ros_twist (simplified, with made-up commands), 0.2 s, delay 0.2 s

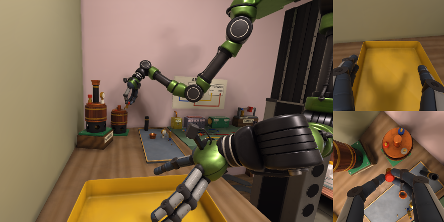R 613 -468 226, 26 -10 -96, -62 -78 -8, 11, tips 0 -14 145, 12 14 146, -12 15 147. L 565 267 149, 81 -12 -58, -16 -99 -3, 126, tips 0 75 145, 12 -74 147, -12 -74 147. Base. Camera 640 551 361, -25 -95 -18, -97 25 6

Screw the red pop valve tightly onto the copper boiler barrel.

right_twist: {linear: {x: 0.105, y: -0.066, z: -0.020}, angular: {x: 0.14, y: 0.35, z: 0.08}}
right_gripper: {position: 0.000}
right_thumb: {thumb_x: 0.000, thumb_y: 0.000, thumb_z: 0.000}
right_index: {index_x: 0.000, index_y: 0.000, index_z: 0.000}
right_middle: {middle_x: 0.000, middle_y: 0.000, middle_z: 0.000}
left_twist: {linear: {x: 0.000, y: -0.002, z: 0.000}, angular: {x: 0.00, y: 0.00, z: 0.00}}
left_gripper: {position: 0.126}
left_thumb: {thumb_x: 0.000, thumb_y: 0.000, thumb_z: 0.000}
left_index: {index_x: 0.000, index_y: 0.000, index_z: 0.000}
left_middle: {middle_x: 0.000, middle_y: 0.000, middle_z: 0.000}
cmd_vel: {linear: {x: 0.000, y: 0.000}, angular: {z: 0.00}}
